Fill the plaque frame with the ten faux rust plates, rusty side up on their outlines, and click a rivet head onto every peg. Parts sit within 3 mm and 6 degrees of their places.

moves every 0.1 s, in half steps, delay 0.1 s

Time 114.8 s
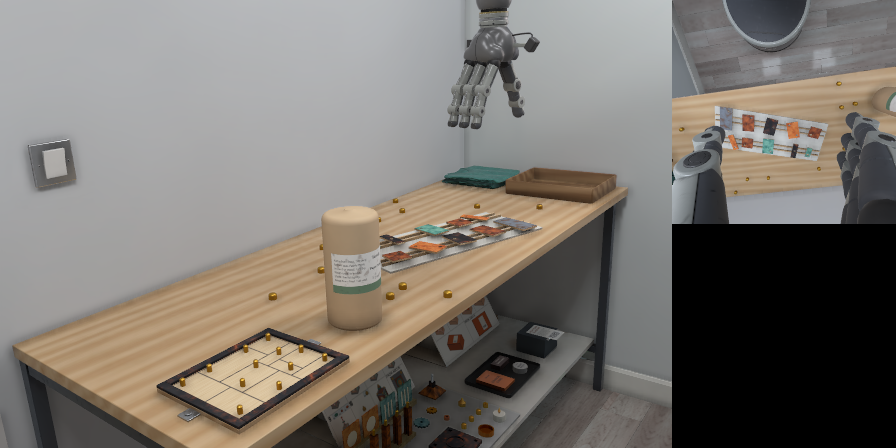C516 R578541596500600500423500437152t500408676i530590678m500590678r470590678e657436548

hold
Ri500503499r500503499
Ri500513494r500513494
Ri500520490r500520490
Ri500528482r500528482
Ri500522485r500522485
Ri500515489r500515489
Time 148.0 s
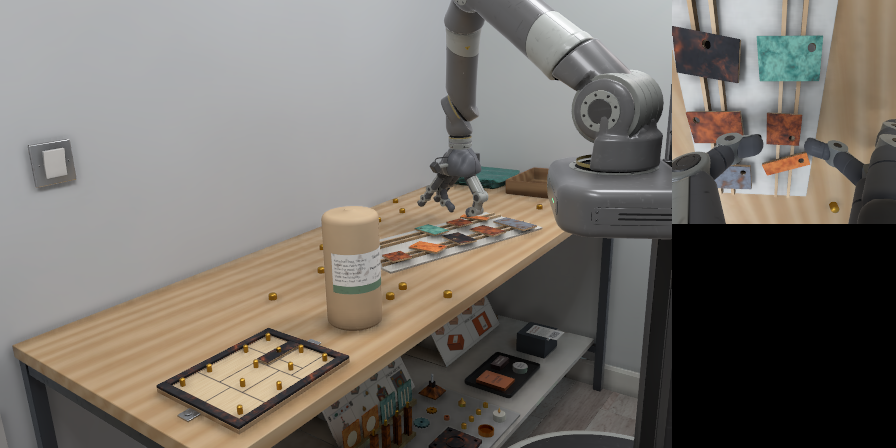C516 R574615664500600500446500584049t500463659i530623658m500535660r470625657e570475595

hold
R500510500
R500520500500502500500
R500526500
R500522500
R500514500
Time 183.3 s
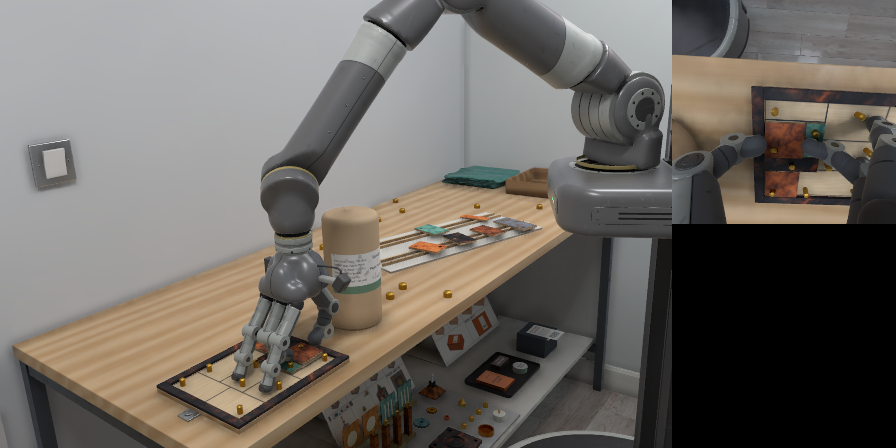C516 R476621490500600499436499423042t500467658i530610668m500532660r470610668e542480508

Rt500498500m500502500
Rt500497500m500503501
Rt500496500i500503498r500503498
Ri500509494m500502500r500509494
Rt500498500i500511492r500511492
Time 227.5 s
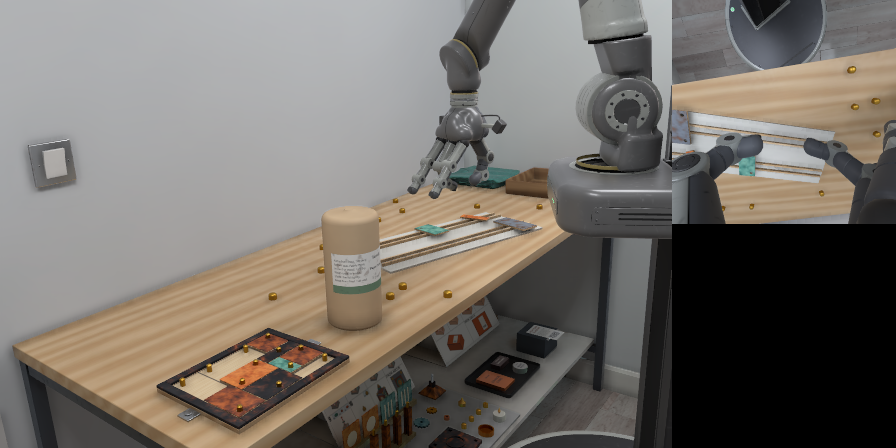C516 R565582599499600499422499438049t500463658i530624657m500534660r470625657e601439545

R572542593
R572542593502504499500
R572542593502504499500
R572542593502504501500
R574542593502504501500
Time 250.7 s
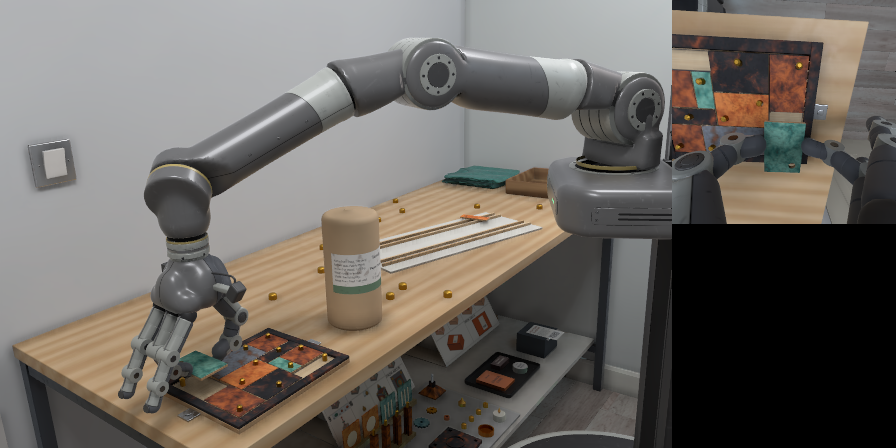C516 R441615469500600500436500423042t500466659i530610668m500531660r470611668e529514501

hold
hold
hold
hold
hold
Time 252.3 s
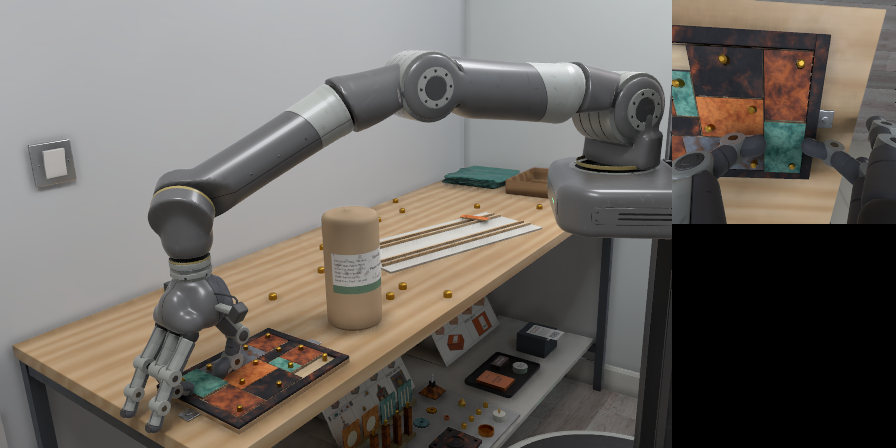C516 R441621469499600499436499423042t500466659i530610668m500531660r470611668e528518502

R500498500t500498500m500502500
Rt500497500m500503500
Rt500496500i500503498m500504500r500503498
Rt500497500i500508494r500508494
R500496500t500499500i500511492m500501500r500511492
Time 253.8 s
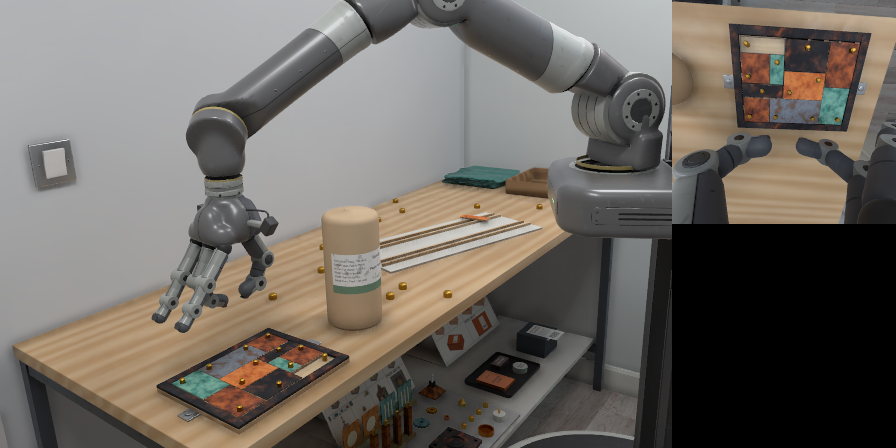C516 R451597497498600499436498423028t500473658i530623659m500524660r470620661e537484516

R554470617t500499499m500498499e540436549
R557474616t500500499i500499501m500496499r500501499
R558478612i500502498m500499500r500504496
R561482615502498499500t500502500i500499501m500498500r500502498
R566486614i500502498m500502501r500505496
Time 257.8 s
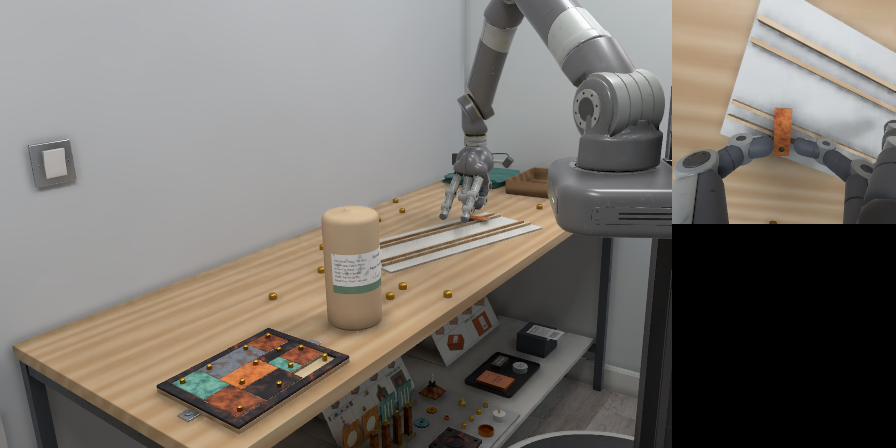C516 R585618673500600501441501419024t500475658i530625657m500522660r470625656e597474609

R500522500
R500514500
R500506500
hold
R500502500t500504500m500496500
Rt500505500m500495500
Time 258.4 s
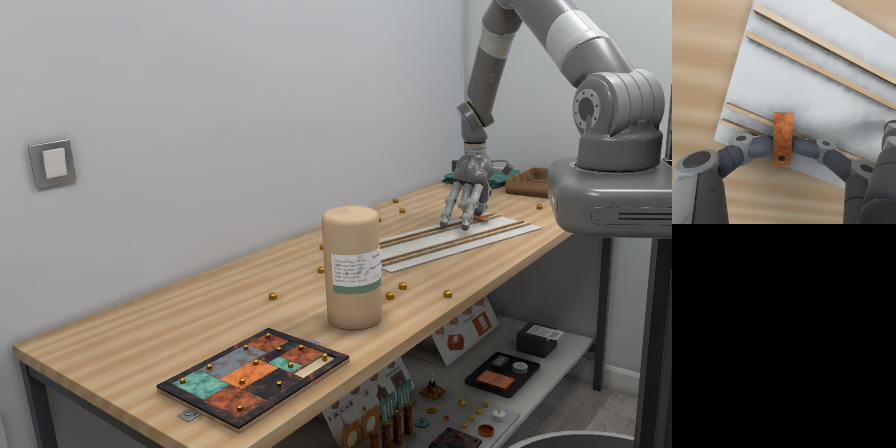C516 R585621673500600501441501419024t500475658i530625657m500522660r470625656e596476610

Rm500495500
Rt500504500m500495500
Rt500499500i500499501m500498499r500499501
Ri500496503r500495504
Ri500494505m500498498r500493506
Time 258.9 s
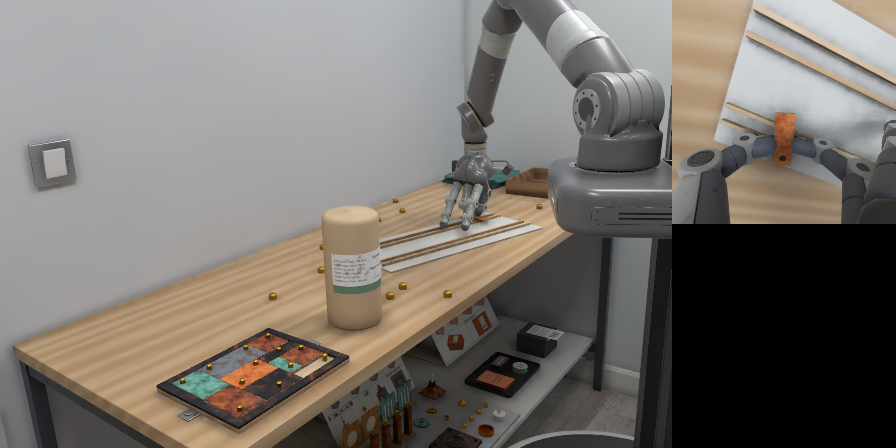C516 R585621673500600501441501419017t500479658i530624657m500519661r470625657e596476610

Rt500502499i500494505m500497499r500493506
Ri500495504r500495504
Rm500498500
hold
Rr500498502
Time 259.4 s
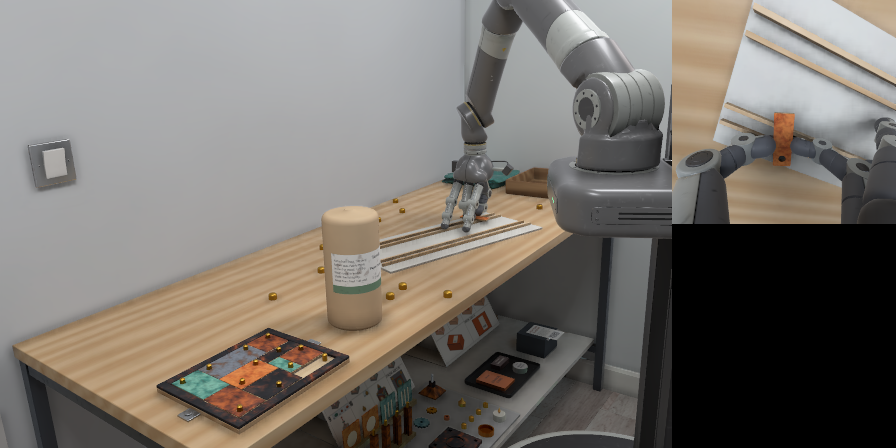C516 R585621673500600501441501419017t500478658i530617663m500518660r470618663e596476610

Ri500498501m500497499r500497502
R500496500
R500490500
R501484498i500499501
R501470498
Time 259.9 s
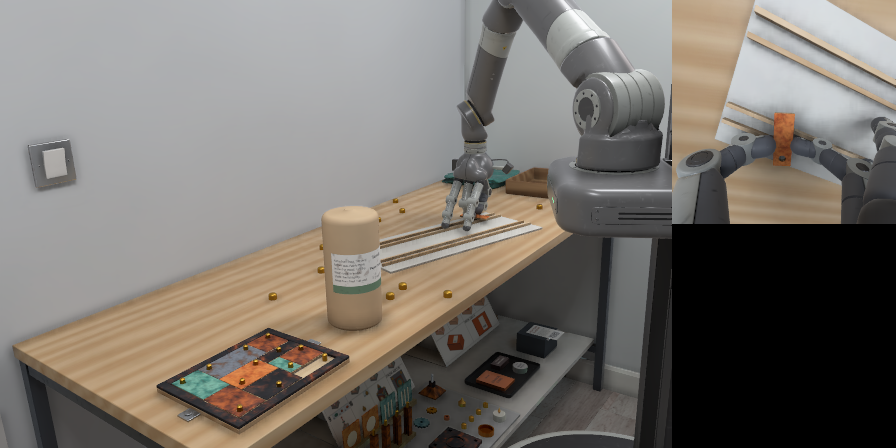C516 R585620673500600501441501419017t500478658i530614665m500518661r470615665e596476610

R500454500
R498430499
R497404495
R496384491500502500500
R493376488500504500500
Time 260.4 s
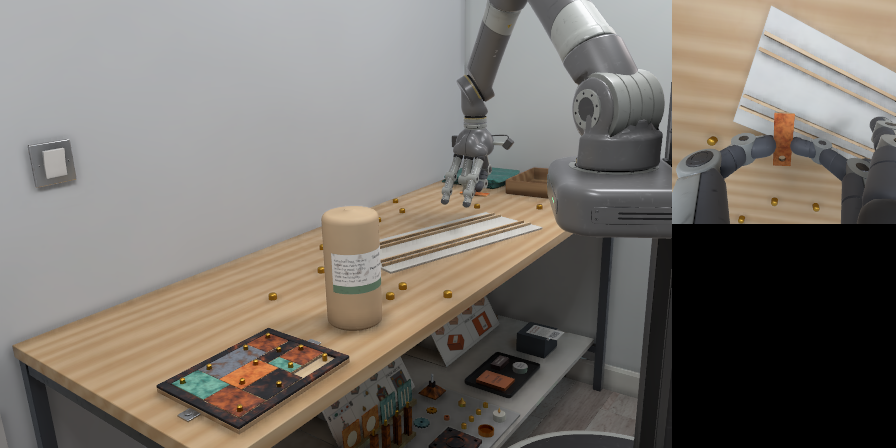C516 R585597672500600502440501420017t500478658i530614666m500518661r470614665e599463598

R488374482498504499500
R485376473498506499500
R477384456498510499500
R467396439498516499500
R454428419498520499500
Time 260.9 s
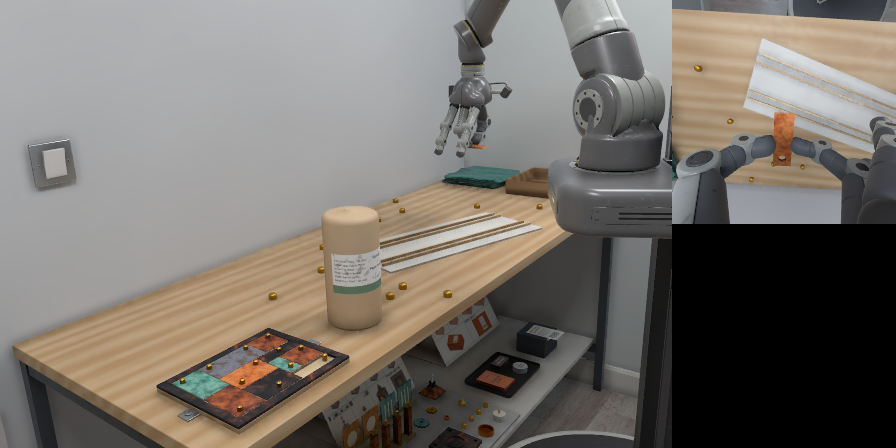C516 R580568664500600502435501424017t500478658i530614666m500518661r470614665e602451582

R445460399498524501500
R440484390498528501500
R438496387500528500500
R438500387500528500500
R439500385498528501500
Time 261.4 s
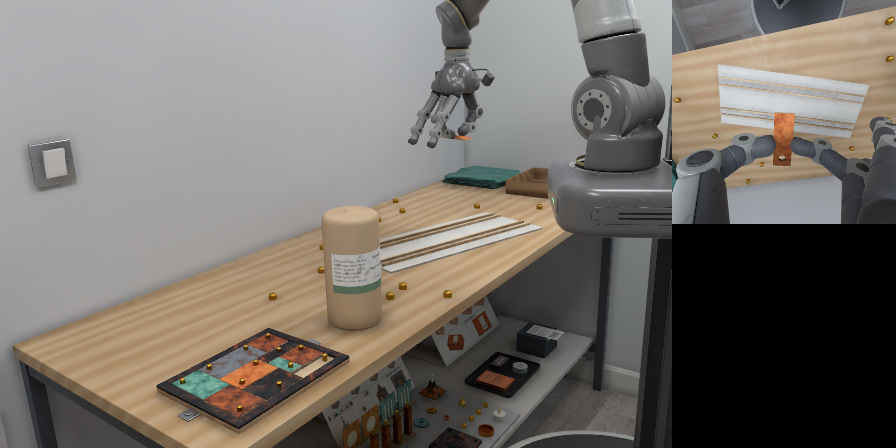C516 R565560636499600503419501442017t500478658i530614666m500518661r470614665e604441560

R439500385498526501500
R438500387498526501500
R438500387498528501500
R440500388498528501500
R440500388498528501500
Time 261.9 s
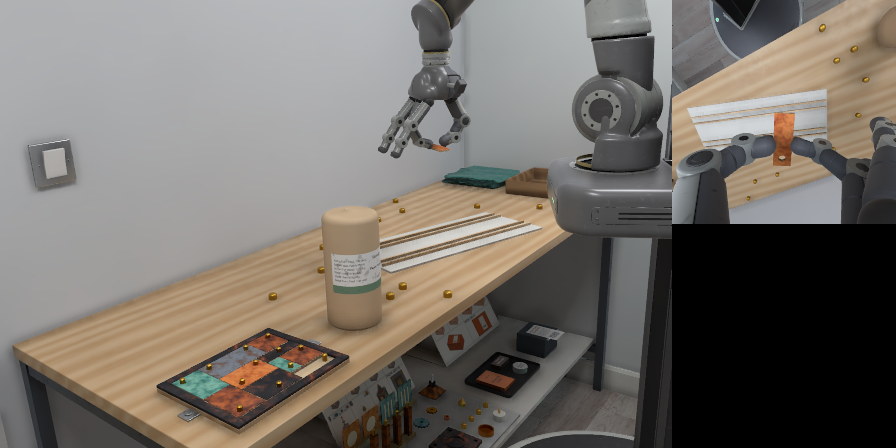C516 R548560604499600503406500466017t500478658i530614666m500518661r470614665e608438545

R440500390499528502500
R438500389499526502500
R438500387497526503500
R438500387497528503500
R440498388498528501500
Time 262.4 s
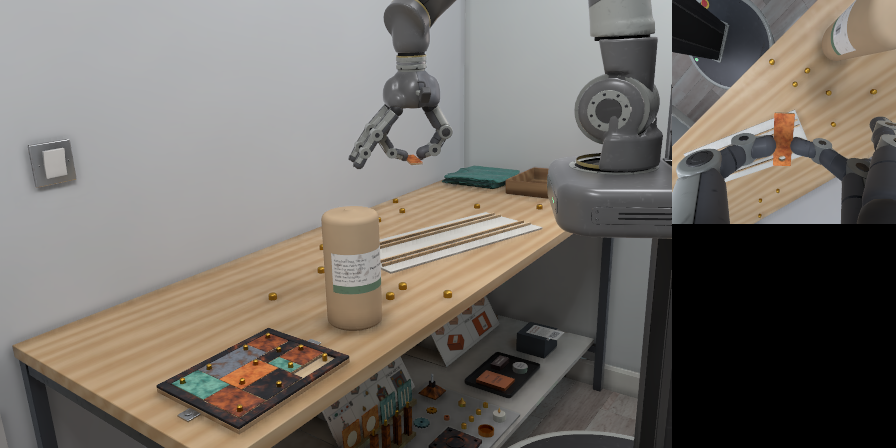C516 R529560570498600503400499494017t500478658i530614666m500518661r470614665e608438539

R440500388498528501500
R438500387497528503500
R438500387499528504500
R438500387499528504500
R438500387497528503500
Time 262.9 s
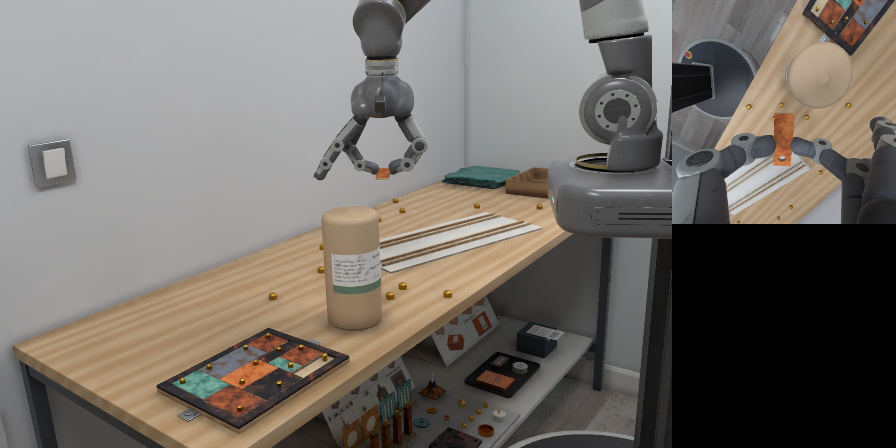C516 R514560542498600503402497518017t500478658i530614666m500518661r470614665e601439539

R438500387498528501500
R438500387499526502500
R438500387499526504500
R440500388497528503500
R441506392497528503500
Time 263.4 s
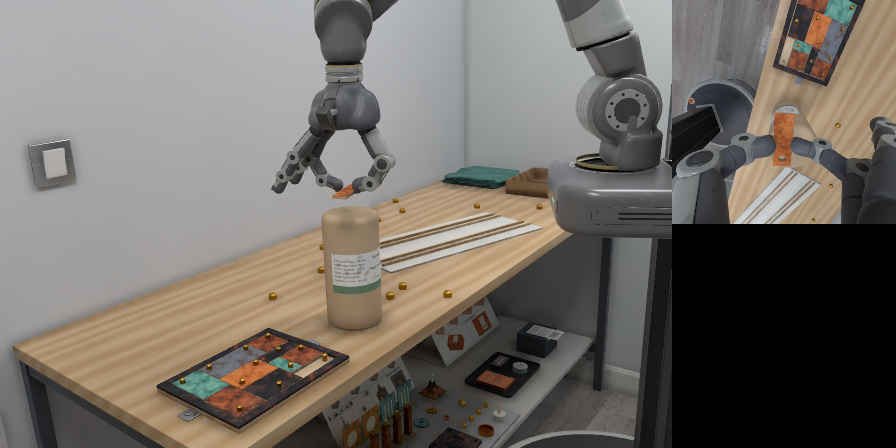C516 R497560510498600503410496543017t500478658i530614666m500518661r470614665e583443536

R446528404499524504500
R455550417499520502500e428542474
R465570438498514501500
R476580460497510503500
R487582473499506504500
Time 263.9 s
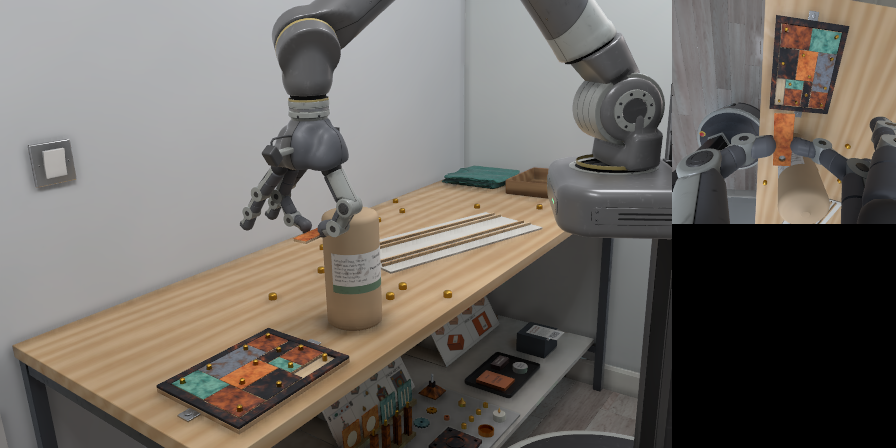C516 R485572488498600503420496560017t500478658i530614666m500518661r470614665e563454528

R491580481499504502500
R491578489499504502500
R494574492
R498570493498502501500
R497568495
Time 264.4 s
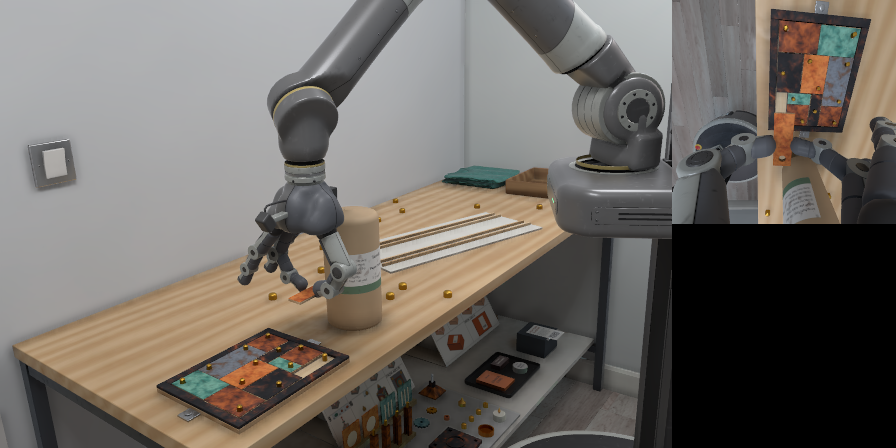C516 R482594483497600503422496563017t500478658i530614666m500518661r470614665e552464523

R497564497
R499562498
R500560500
R500556500
R500546500
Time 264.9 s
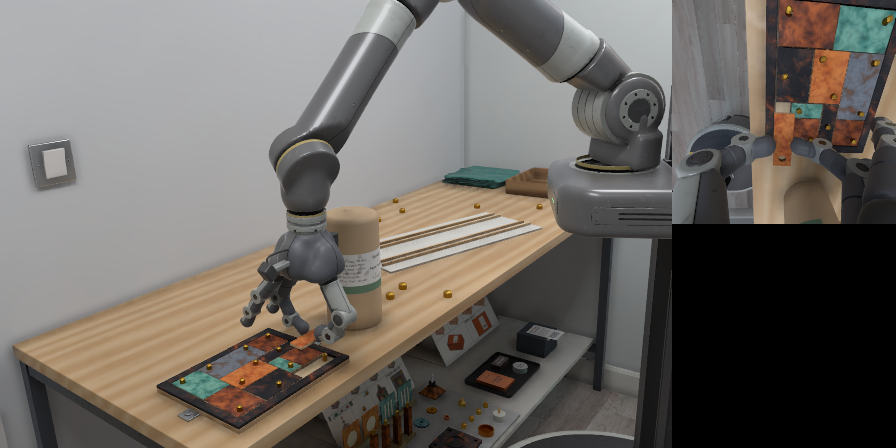C516 R481613482497600503423496563017t500478658i530614666m500518661r470614665e543475519

R500536500
R500520500
hold
hold
hold
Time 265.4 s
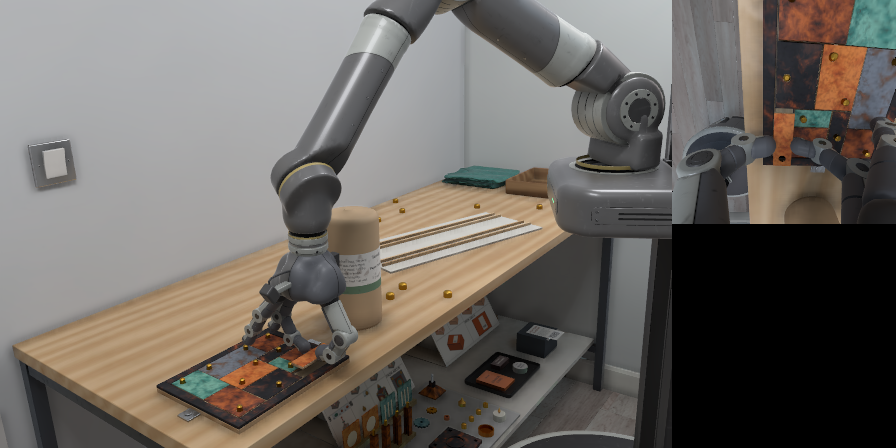C516 R481618482497600503423496563017t500478658i530614666m500518661r470614665e541478518

R499500502
hold
R499500504
hold
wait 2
R501504498501502502500
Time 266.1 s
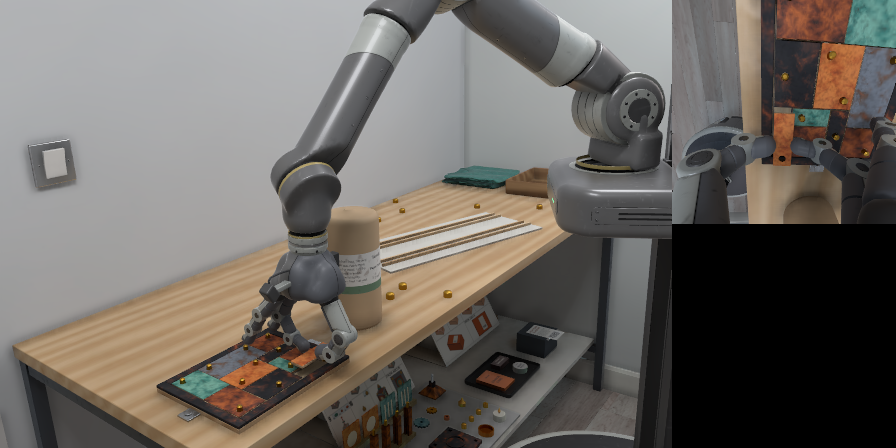C516 R481618482497600502423496563017t500478658i530614666m500518661r470614665e541478518

R501508496e497504497
R501512496
R500512500
R500512500
R500510500
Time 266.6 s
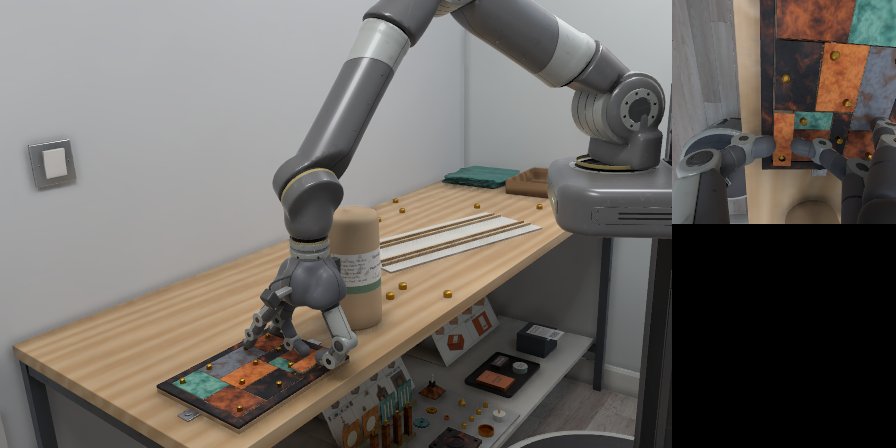C516 R481620482496600503423495564017t500478658i530614666m500518661r470614665e540479518

R500506500
hold
R500500500
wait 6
R501498498t500501499m500499499
Rt500501500m500499500
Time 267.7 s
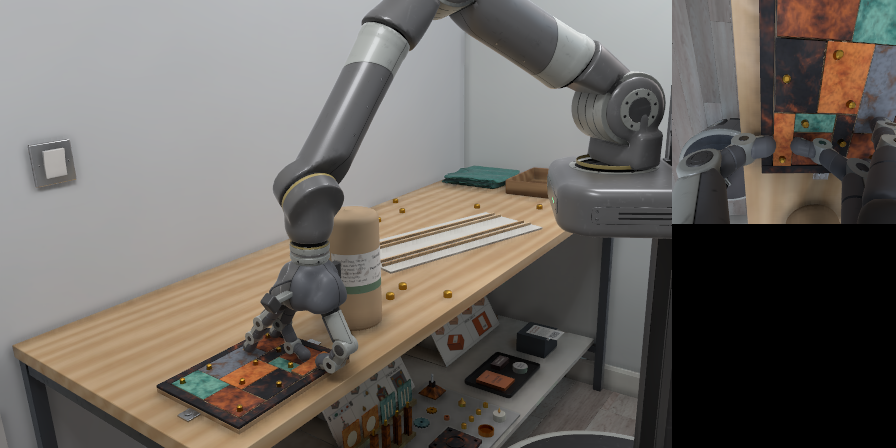C516 R481622482496600503423495564017t500478658i530614666m500518661r470614665e539480517

R500498500t500498500m500502500
Rt500497500m500503500
Rt500496500i500501500m500504500
Rt500498500i500506496r500505496
R500498500i500507494r500508494
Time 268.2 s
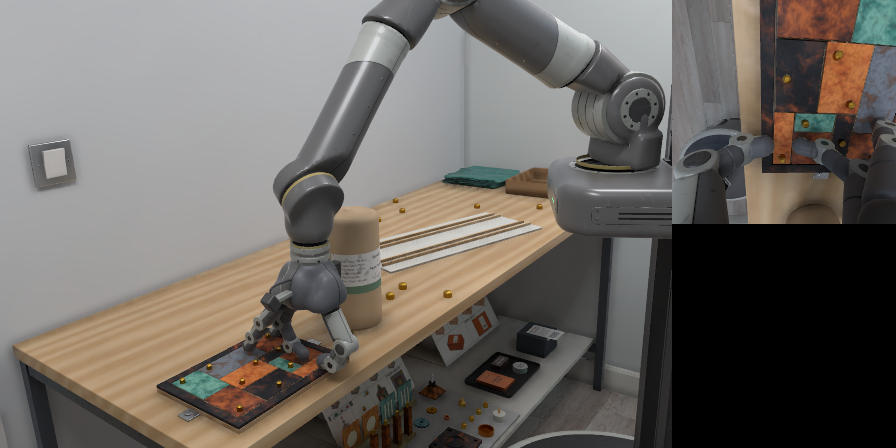C516 R481621482496600503423495564023t500475658i530615665m500521661r470615665e539480517

R500488500i500507494m500501499r500508494
R500474500t500501500i500506495m500500499r500506496
R502454501
R501434502i500502498r500501499
R501408504
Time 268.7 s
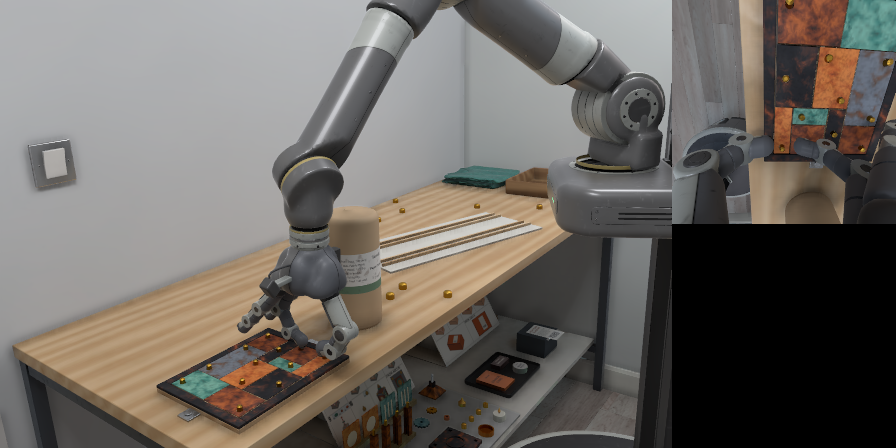C516 R481611482496600503424495564023t500476658i530624658m500522660r470623659e544474519

R500388506500498500500r500502498
R503376511r500504497
R505374518501496498500r500503497
R508376529501494498500t500501499i500497502m500498499r500500499
R509380542501492498500t500502500i500501500m500498500r500501499
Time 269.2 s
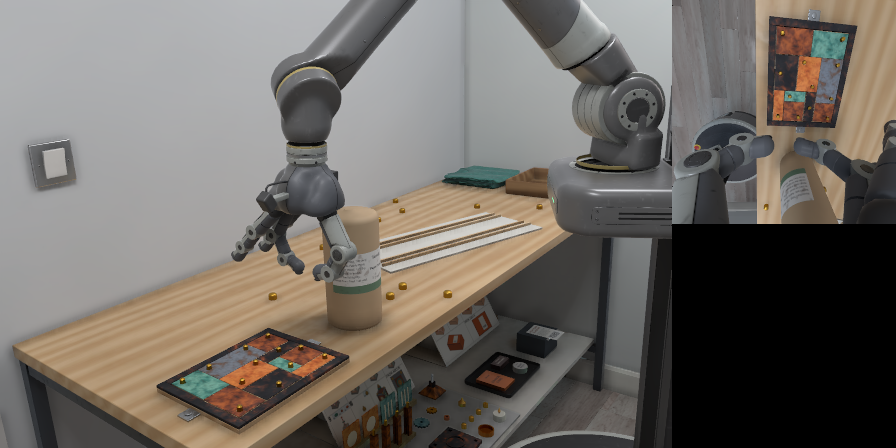C516 R482582485495600503422494562023t500476658i530624657m500522660r470624657e556460524

R516396563501488498500t500501499i500498502m500498499r500498501
R520416583501484498500t500501500i500497503r500496503
R527448605502480501500t500499500i500501499m500500501r500501499
R531480621502478501500t500501500i500499501m500498500r500500501
R531496625502476499500i500497502r500498502e546480542
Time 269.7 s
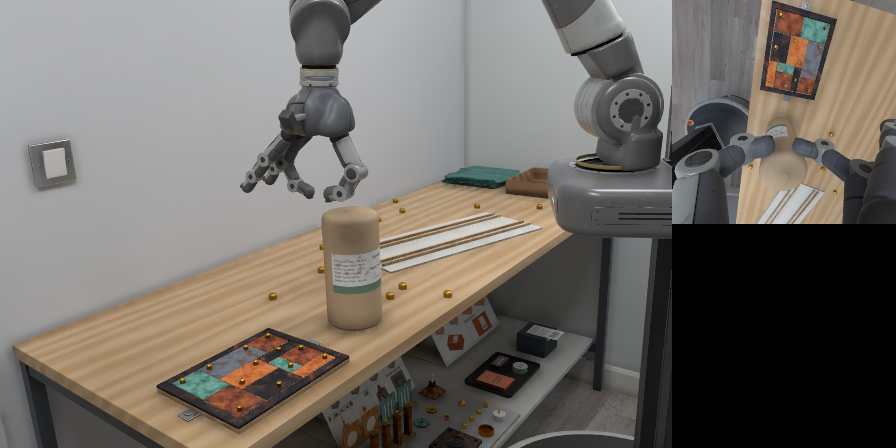C516 R488560507493600502414493550020t500477658i530622659m500520660r470622658e574447534

R529500625502476499500i500494505r500494505
R531500625502476499500t500501500i500503498m500501500r500502498
R531500625502476499500
R531500625502476499500
R531500625502476501500
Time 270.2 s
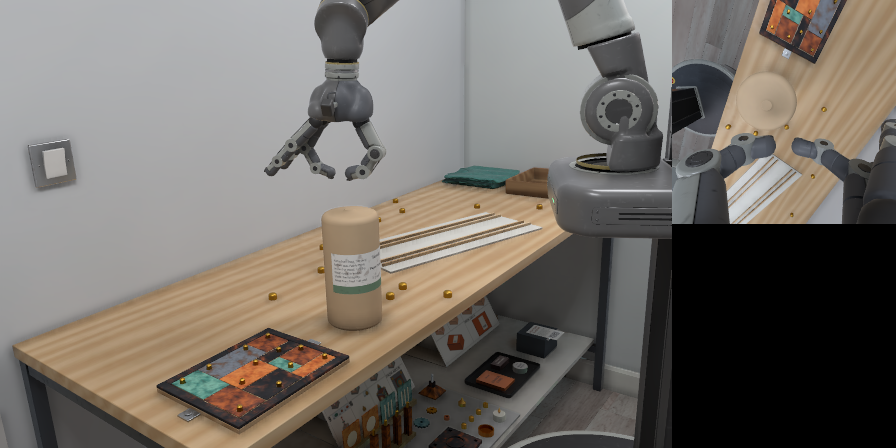C516 R496560542493600502404493528019t500478658i530623658m500520660r470623658e587443543

R532500623502476501500
R532500623502476501500
R529500625502476501500
R531500625502476499500
R531500625502476499500
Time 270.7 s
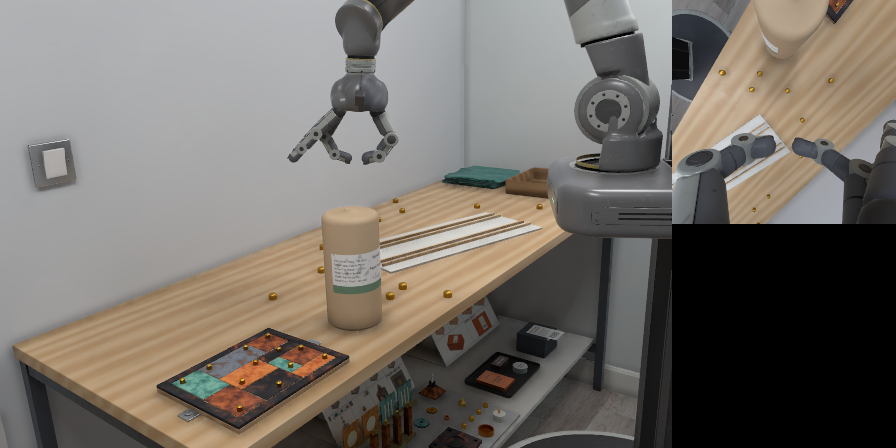C516 R505560576491600501401491505019t500478658i530624657m500520660r470624657e593441549

R531502625504476501500
R532500623504476501500
R532500623504476501500
R530500623502476501500
R531500625502476501500
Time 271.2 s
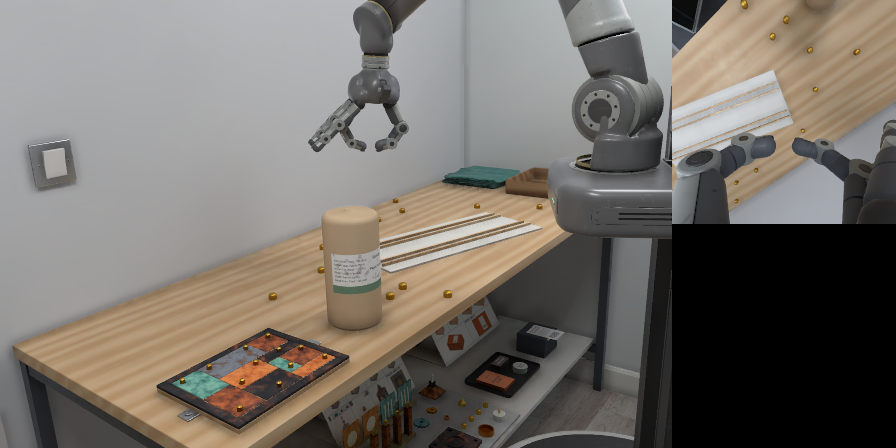C516 R514560610490600501402491482019t500478658i530624657m500520660r470624657e593444559

R531500625504476501500e501522563
R532500623504476501500
R530500623504476501500
R529500625504476501500
R529502625504476501500
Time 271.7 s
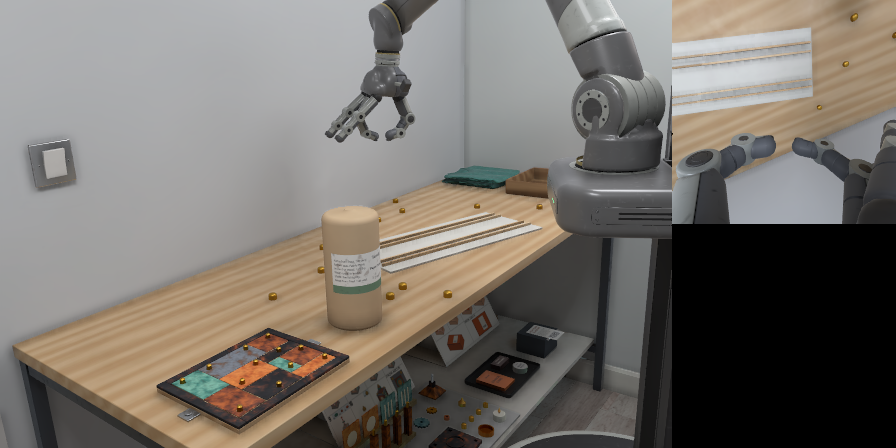C516 R522560645489599501409491459019t500478658i530624657m500520660r470624657e592450577

R532502623504476501500
R532500623504476501500
R532500623504476501500
R530502623503476503500
R529508620503478503500
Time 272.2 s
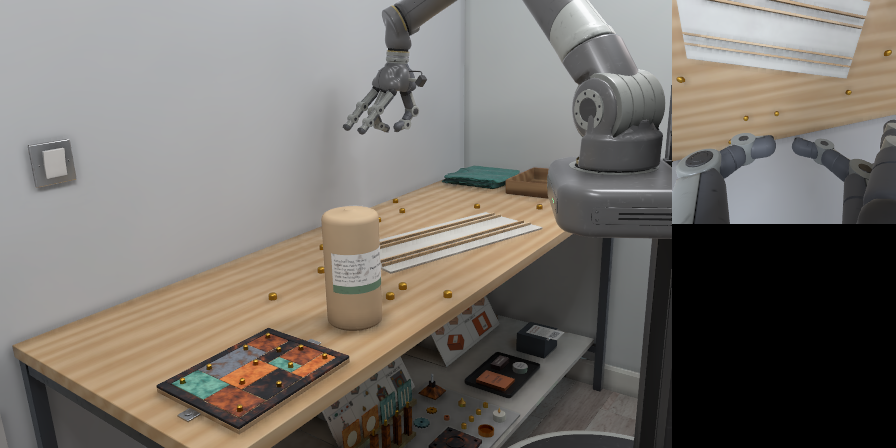C516 R532560683488599500423490437019t500478658i530624657m500520660r470624657e592468602

R528530608504480501500
R521556589504482501500
R515574566504488501500
R510580546504492501500
R506580531504494501500
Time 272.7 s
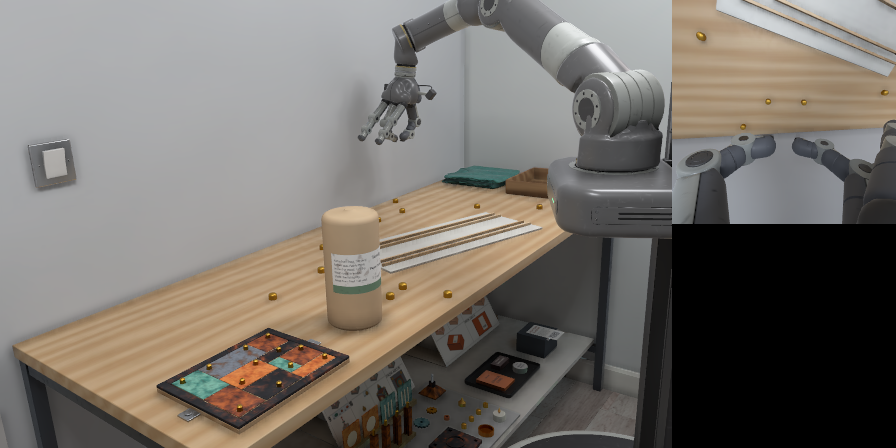C516 R538573704487599499433491427019t500478658i530624657m500520660r470624657e590488616

R502580521504496501500
R502578515
R501572511502498501500
R502568509
R500568506
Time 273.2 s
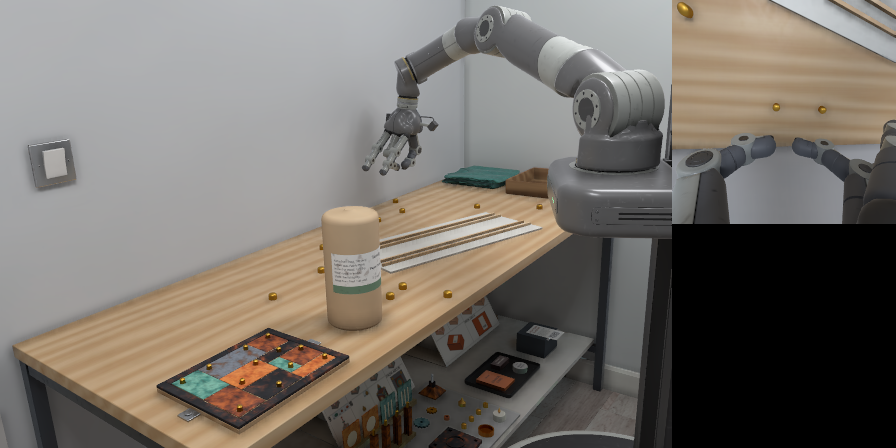C516 R539594709487599500435491424019t500478658i530624657m500520660r470624657e590501622

R501564504
R499560502502498501500
R499558502
R500558500
R500548500
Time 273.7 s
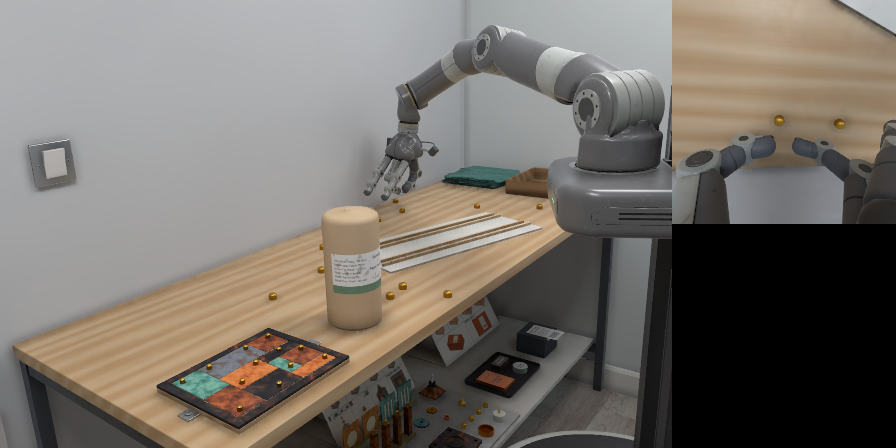C516 R539612710487599500436491424019t500478658i530624657m500520660r470624657e589511625

R500536500
R500520500
R500508500
hold
hold
hold
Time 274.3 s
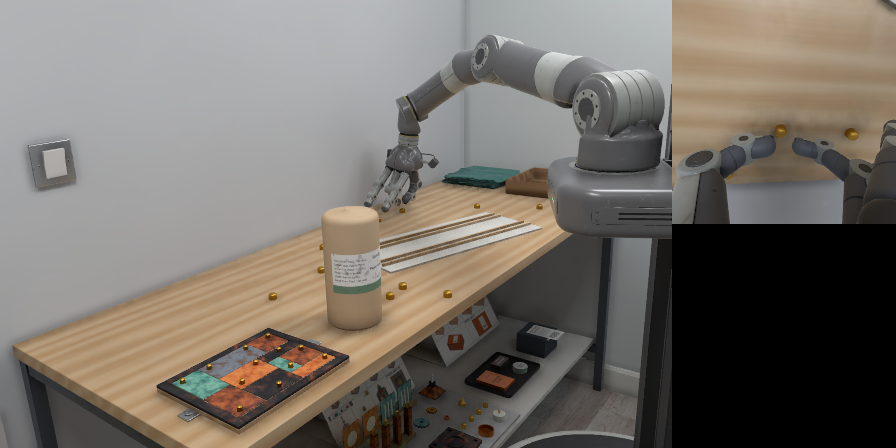C516 R539619710486599501436492424019t500478658i530624657m500520660r470624657e588516626

hold
R502498499
hold
hold
hold
R500510500
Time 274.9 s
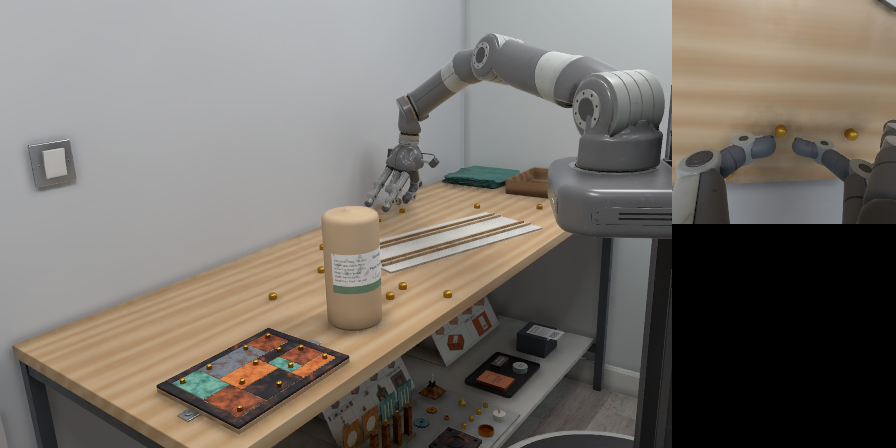C516 R539618710486599501436492424019t500478658i530624657m500520660r470624657e589516626

R500518500
R500522500501500498500
R499518502t500504500m500496500
R500514500t500505500
Rm500495500
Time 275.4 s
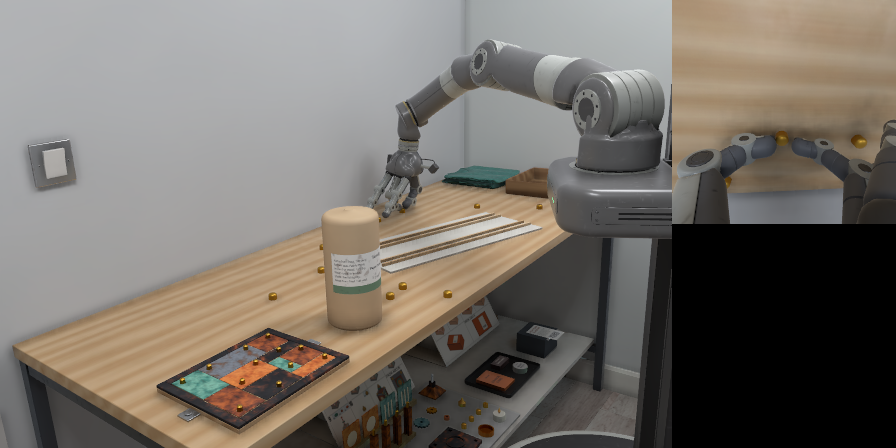C516 R539623710487599501436492424016t500479658i530624657m500518660r470624657e588519626

R500502500t500504500m500495500
Rt500503500m500495500
Rt500499499i500499501m500498499r500499501
Ri500497503r500496504
R500500500i500496503r500494505
R500488500m500499499
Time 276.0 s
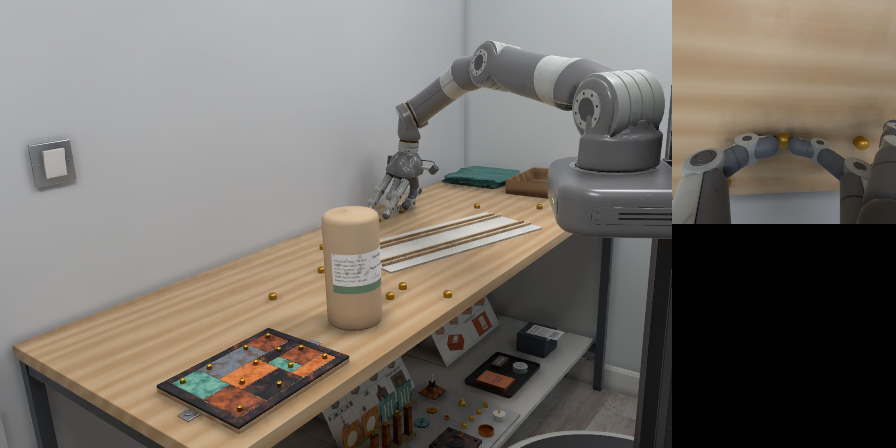C516 R539623710487599501436492424011t500481658i530624658m500515660r470624658e588520626

R499472498t500502500i500498502r500497502
R495450488r500497502
R487436473
R470434444498498499500i500502498
R454444412498496499500m500498499
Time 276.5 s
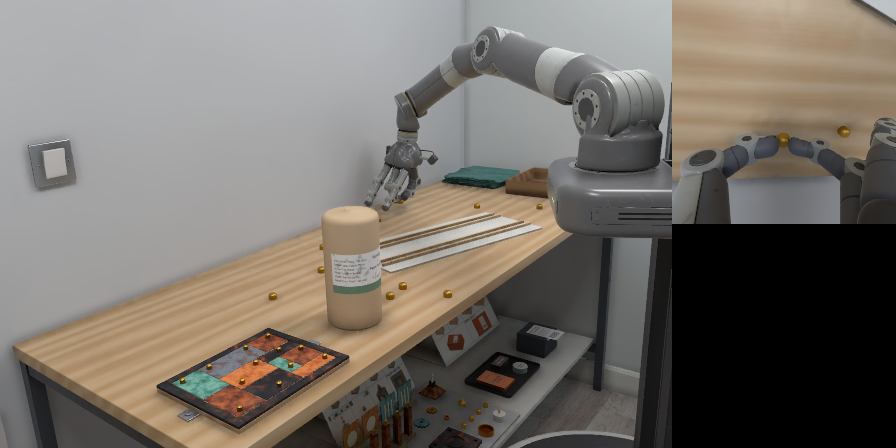C516 R538614708487599501436493424011t500482658i530618663m500515660r470617663e588510624

R444462395500494500500r500499501
R443478386e491422458
R443488386498496499500
R443488386498494499500
R441488386498494499500
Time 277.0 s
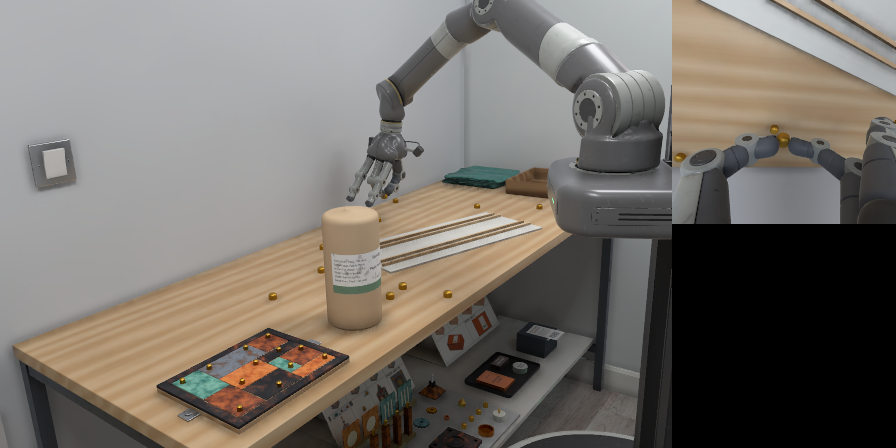C516 R523604680487599501439493421011t500482658i530615665m500515660r470616664e586486613

R441490386498494499500
R442490388498494499500
R441488386
R441488386500496500500
R441490386500494500500
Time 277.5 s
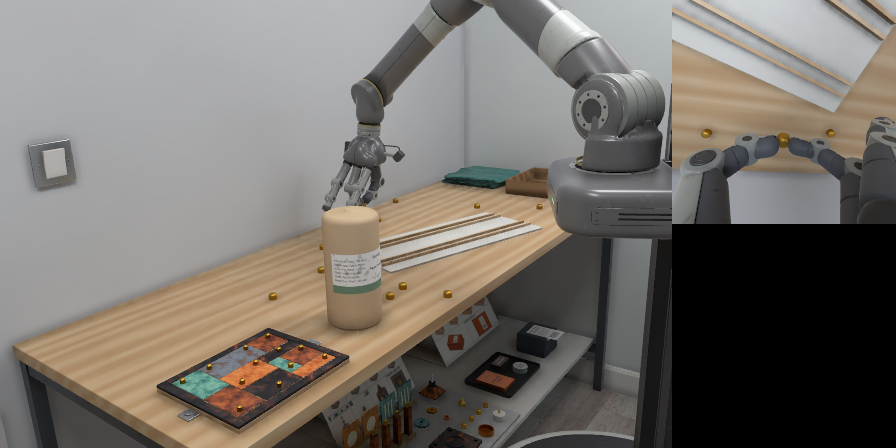C516 R507601648487599500443493418011t500482658i530615665m500515660r470616664e578474600

R442490388498494499500
R442488388498494499500
R441488386
R441490386500496500500
R442490388500494500500
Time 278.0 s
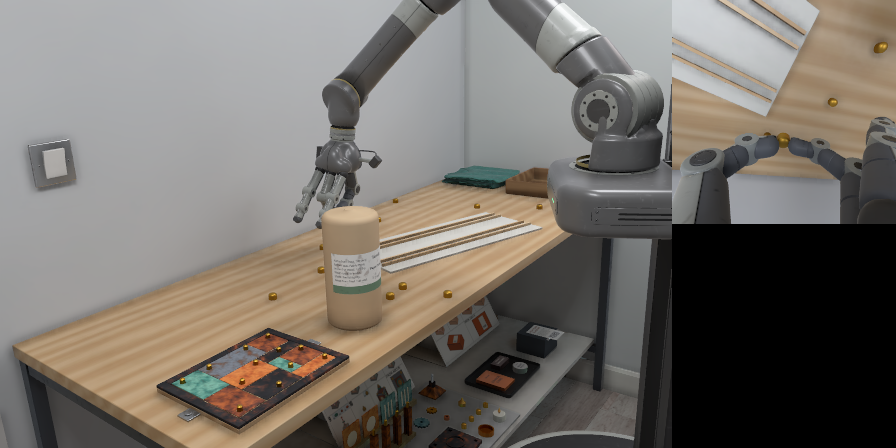C516 R490598616488599499446493416011t500482658i530615665m500515660r470616664e569468586

R442490388498494499500
R443490386498494499500
R443492386500494500500
R444494387500494500500
R445496385
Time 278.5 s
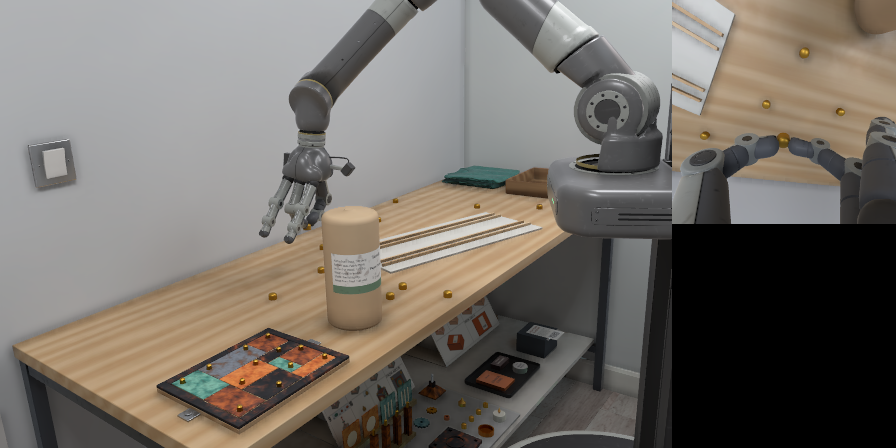C516 R474596585488599499451493413011t500482658i530615665m500515660r470616664e559467572

R446498383499496502500
R446498383499494502500
R447500384500494500500
R449502384500494500500
R452506381499494502500
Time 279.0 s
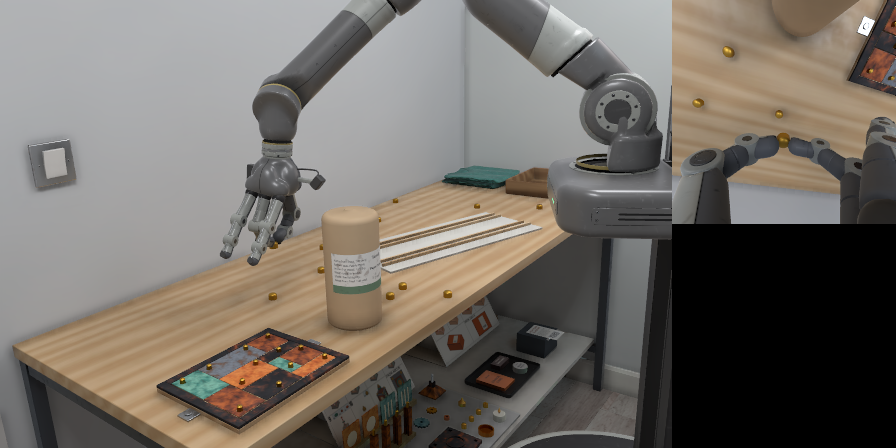C516 R459595553488599498455493411011t500482658i530615665m500515660r470616664e548470557

R454508381499494502500
R454510381
R454514381500496500500
R459518380499494502500
R461522381499494502500
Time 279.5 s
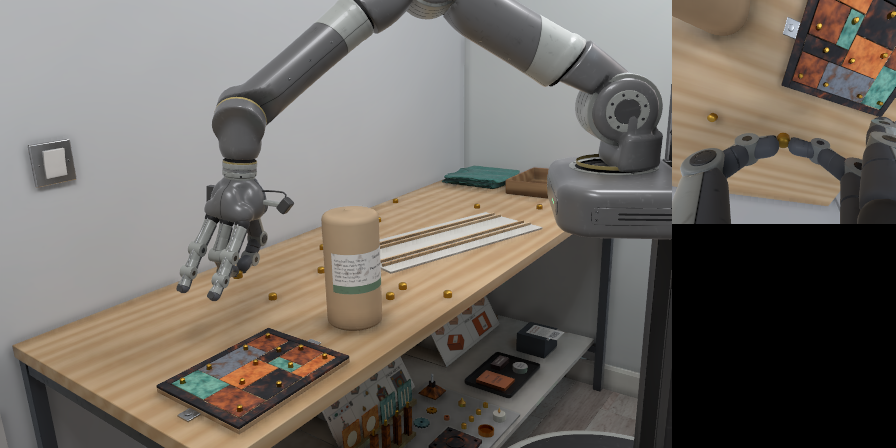C516 R446598520489599498459493409011t500482658i530615665m500515660r470616664e537480541

R463522382499494502500
R465524382
R467528387498496501500
R468532398498494501500
R474540416
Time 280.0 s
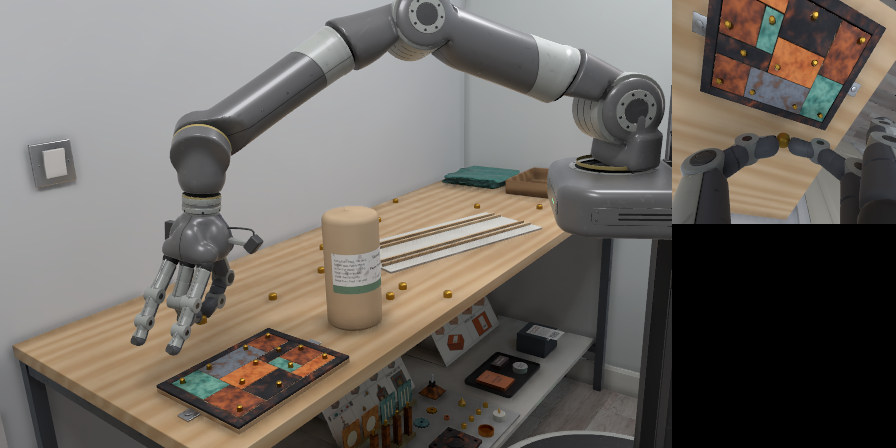C516 R436604487489599497463493407011t500482658i530615665m500515660r470616664e529498522

R480546436499498502500
R487544463499498502500
R494538486
R499520498
hold
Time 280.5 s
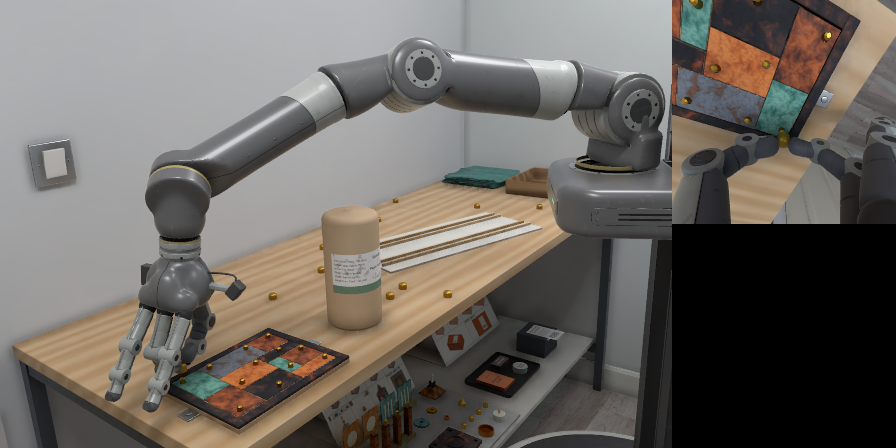C516 R431616472489599496466493406011t500482658i530615665m500515660r470616664e526516511

hold
R499500502
hold
hold
R499500502
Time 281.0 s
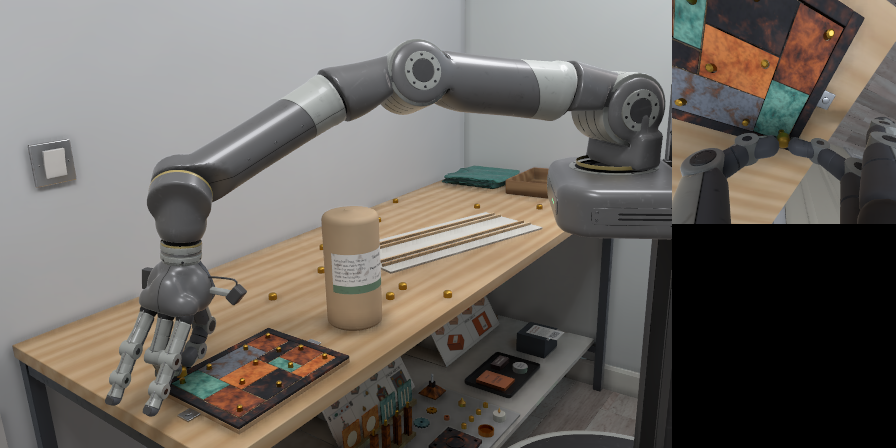C516 R431617472488599496466492406011t500482658i530615665m500515660r470616664e526516511

hold
hold
hold
R499504502t500503498m500496498
R501508502t500505497i500502499m500493497r500495504
R501510502t500506497i500498501m500491496r500492505
